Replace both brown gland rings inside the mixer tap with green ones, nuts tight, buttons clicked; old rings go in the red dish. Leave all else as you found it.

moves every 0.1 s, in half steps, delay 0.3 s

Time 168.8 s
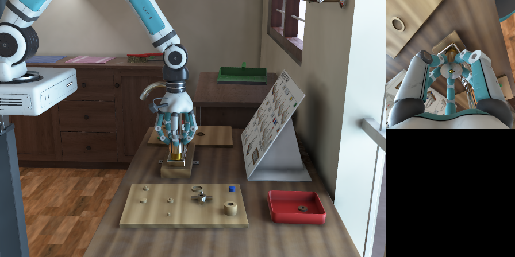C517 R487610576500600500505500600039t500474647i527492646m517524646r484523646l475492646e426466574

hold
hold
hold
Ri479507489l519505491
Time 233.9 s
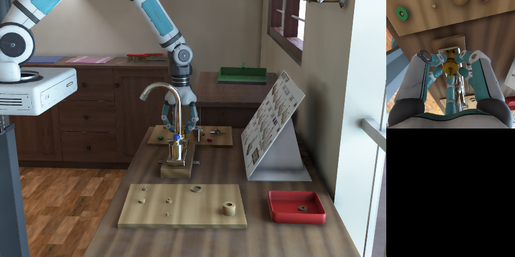C517 R489614616500600500528500404037t500473647i526492646m516522646r484522646l474492646e429472594

R499498497500604500500
R499498497500604500500
R498498499500594500500
R496498499500558500500
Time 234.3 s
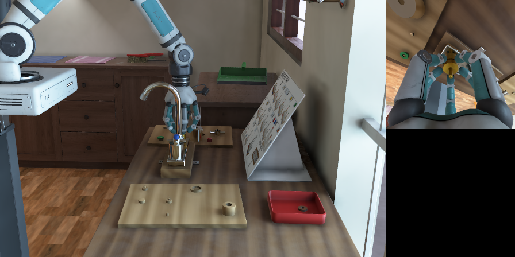C517 R489614617500600500453500412037t500473647i526492646m516522646r484522646l474492646e429472594

hold
hold
Ri501499500
Rt500504500i497501500m498497500r502497500l503501500
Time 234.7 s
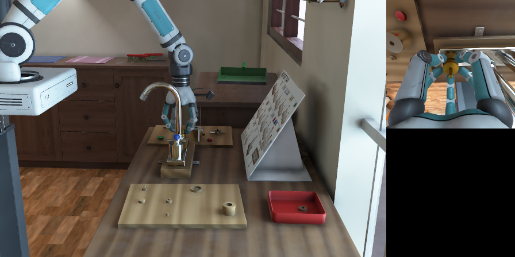C517 R489614617499600500414500449037t500473647i526492646m516522646r484522646l474492646e429472594

Rt500505500l504501500
Rt500505500i496501500m497496500r503496500l504501500
Rt500501500i496501500m497496500r503496500l505501500
Rt500500499i496501500m497496500r501500500l505501500
R499498497500492500500m500501500r500501500
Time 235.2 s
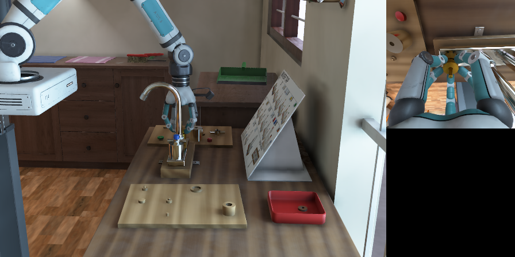C517 R489614617499600500414500449032t500476647i524492646m514520646r486520646l477493647e429472594

R499498497500456500500t500505498i497501498m497496498r503496498l504502498
R498498499501418498500t500510496i491503495m493490494r508489494l510504494
R498498499501400498500t500513494i486504492m491485491r511485491l515506490
R499498497500396500500t500514493i484505491m490483489r511484490l517507489
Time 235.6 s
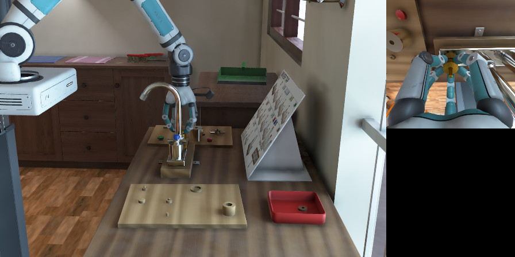C517 R489613617499600500417499444032t500476647i522493647m513519647r486520647l479493648e429472594

R499496497500394500500
R499496497500394500500t500513494i485504492l516507491
R499496497500396500500
R498496499500396500500
